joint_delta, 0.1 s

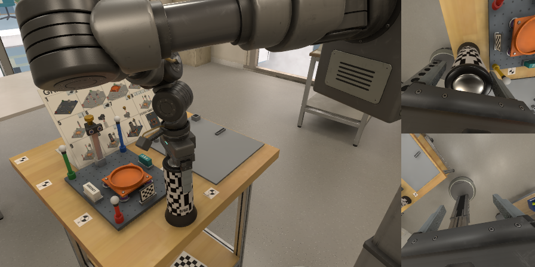R joints 134 35 -89 141 -76 42 -158, 330 -201 489, 0 0 -100, 0 -100 0, 110. L joints 70 85 -102 135 -68 -22 44, 253 458 149, -1 0 -100, 100 -2 -1, 97. Torso joints 945. Base. Camera -244 650 601, 76 -39 -53, -47 -88 -1

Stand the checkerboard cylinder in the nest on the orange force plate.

L490496496493515491493500 B500500500
